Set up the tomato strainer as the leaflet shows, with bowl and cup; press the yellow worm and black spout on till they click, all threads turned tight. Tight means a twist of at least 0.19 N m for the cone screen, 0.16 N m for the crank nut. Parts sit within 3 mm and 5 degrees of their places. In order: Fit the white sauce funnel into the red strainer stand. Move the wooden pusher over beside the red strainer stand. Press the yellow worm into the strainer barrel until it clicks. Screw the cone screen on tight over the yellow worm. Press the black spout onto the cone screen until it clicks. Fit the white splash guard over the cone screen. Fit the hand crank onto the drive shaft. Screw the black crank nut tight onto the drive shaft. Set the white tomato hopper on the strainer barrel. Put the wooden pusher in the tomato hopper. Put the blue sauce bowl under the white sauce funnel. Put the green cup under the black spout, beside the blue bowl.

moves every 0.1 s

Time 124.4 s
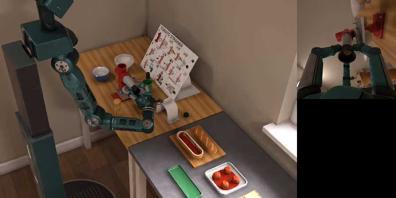C539 R480826675452500588438571466034t500476652i522513652m478513652e432831626

Rt500494499i504502499m496502499
Rt500487500i509505500m490506500
Rt500489501m492505501
hold
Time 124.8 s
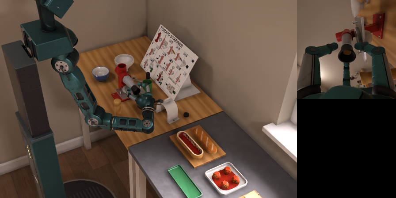C539 R480826675452500588438571466053t500465652i530517652m470517652e432831626

R501500499t500498501
R505500489
R511500479
R513500475
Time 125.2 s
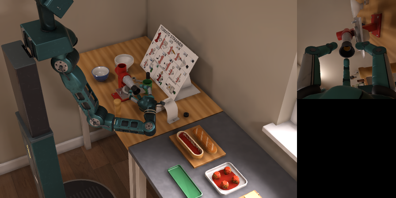C539 R483826669452500588438571466055t500464652i531518652m469518652e435830624

R512500477
R507500486
hold
hold
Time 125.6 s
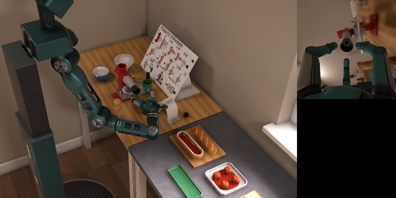C539 R486827664452500588438570466055t500464652i531518652m469518652e439828622

hold
R500500500
hold
hold
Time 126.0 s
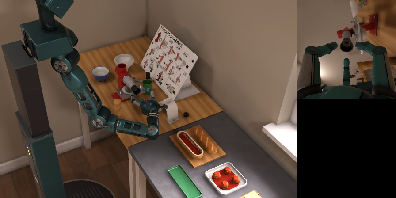C539 R486827664452500588438570466055t500464652i531518652m469518652e439828622

hold
R508498503498500492500t500503500i499499500m502499500
R517497506496501483500t500505500i497498500m504498500
R525496509494502475500t500505500
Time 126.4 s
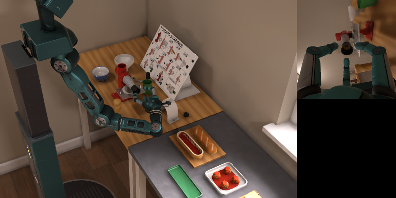C539 R491826666454511588450579464050t500467652i529517652m471517652e443826621

R529495512493502469500t500505500i497498500m504498500
R531494515493501466500i497498500m504498500
R530495517494501466500
R530495518494501466500i500500501m501500500
